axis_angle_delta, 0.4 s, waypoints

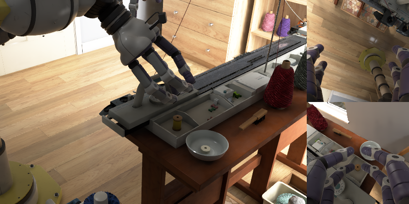R 875 74 912, 69 20 -69, 28 -96 0, 20, tips 29 -23 234, 29 23 235, -29 23 235, -29 -23 234. L 555 385 1022, 0 0 -100, 11 -99 0, 202, tips 29 117 235, 29 -117 235, -29 -117 235, -29 117 235. Camera 1227 -759 1410, -40 76 -52, 88 48 3

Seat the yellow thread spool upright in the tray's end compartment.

right position: -1.2 -0.3 6.1; rotation: -0.32 0.53 -0.79 0.2; gripper: 2.0; thumb: 0.0 0.0 0.1; index: 0.0 0.1 0.0; middle: 0.0 0.0 0.1; ring: 0.0 0.0 0.1
left position: 0.0 0.0 0.0
